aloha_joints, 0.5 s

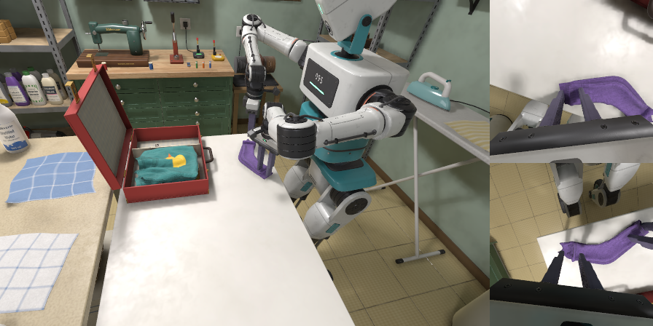R joints 111 51 -122 138 88 -70 -72, 297 -194 73, 0 0 -100, 41 91 0, 37. L joints 90 13 -108 118 -98 74 135, 296 10 21, 0 0 -100, 48 -87 0, 37. Torso joints 345. Base. Camera 618 729 681, -24 -74 -63, -96 26 7
[1.577, 0.228, -1.885, 2.056, -1.713, 1.290, 2.353, 0.29, 1.946, 0.888, -2.137, 2.414, 1.531, -1.219, -1.253, 0.29, 0.345, 0.000, 0.000, 0.000]

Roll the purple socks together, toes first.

[1.579, 0.222, -1.904, 2.051, -1.720, 1.271, 2.355, 0.24, 1.947, 0.889, -2.136, 2.413, 1.534, -1.220, -1.254, 0.29, 0.344, 0.000, 0.000, 0.000]
